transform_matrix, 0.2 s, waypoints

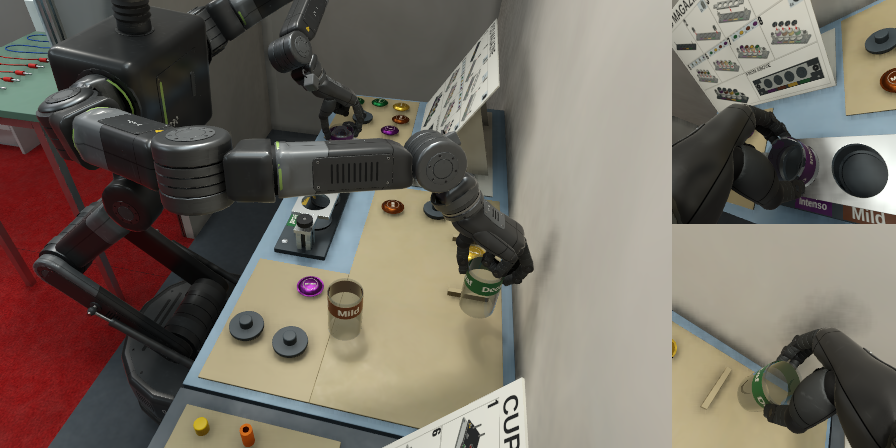R 726 -247 125, 0 1 -100, 100 1 0, 48, tips 15 15 124, 24 78 125, 5 79 125, -10 43 56, -22 42 51. L 396 161 97, 1 0 -100, -86 -51 -1, 48, tips 16 -15 124, 23 -78 125, 6 -78 125, -10 -43 56, -22 -42 51. Base. Camera 631 -805 660, -19 74 -65, 97 25 0
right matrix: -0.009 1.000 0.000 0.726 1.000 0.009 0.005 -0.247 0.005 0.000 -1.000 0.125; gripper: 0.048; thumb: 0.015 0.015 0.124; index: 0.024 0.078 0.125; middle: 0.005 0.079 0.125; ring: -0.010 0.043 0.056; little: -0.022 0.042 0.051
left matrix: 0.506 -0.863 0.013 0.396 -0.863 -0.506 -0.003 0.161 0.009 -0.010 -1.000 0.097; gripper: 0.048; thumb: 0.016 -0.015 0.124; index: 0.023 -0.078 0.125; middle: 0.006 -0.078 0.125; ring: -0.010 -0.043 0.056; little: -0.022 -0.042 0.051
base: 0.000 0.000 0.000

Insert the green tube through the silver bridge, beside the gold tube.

right matrix: -0.009 1.000 0.000 0.726 1.000 0.009 0.006 -0.247 0.006 0.000 -1.000 0.125; gripper: 0.034; thumb: 0.019 0.059 0.109; index: 0.022 0.054 0.120; middle: 0.005 0.056 0.118; little: -0.021 0.041 0.051
left matrix: 0.505 -0.863 0.013 0.395 -0.863 -0.505 -0.003 0.163 0.009 -0.010 -1.000 0.097; gripper: 0.034; thumb: 0.020 -0.060 0.108; index: 0.021 -0.053 0.119; middle: 0.006 -0.056 0.117; ring: -0.011 -0.043 0.055; little: -0.021 -0.041 0.051
